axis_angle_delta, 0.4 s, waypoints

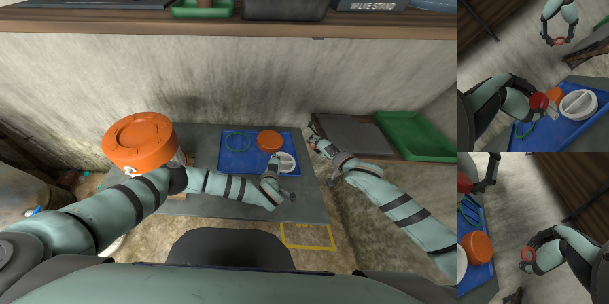R 483 -325 1017, 71 -1 -71, 58 57 58, 29, tips 13 18 104, 20 59 105, 6 60 105. L 420 -176 952, 50 -24 -83, -84 11 -54, 29, tips 13 -19 104, 20 -61 105, 5 -60 105. Base. Camera 79 2 1496, 60 3 -80, 4 -100 0

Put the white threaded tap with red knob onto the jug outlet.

right position: 0.1 -0.1 0.0; gripper: 2.6; thumb: 0.0 0.3 0.0; index: 0.0 -0.1 0.0; middle: 0.0 -0.1 -0.1
left position: 0.0 -0.1 0.0; rotation: 0.91 -0.41 0.03 0.1; gripper: 1.5; thumb: 0.3 -2.6 -0.8; index: -0.2 1.4 -0.3; middle: 0.0 1.2 -0.4
base: -5.7 1.4 0.9
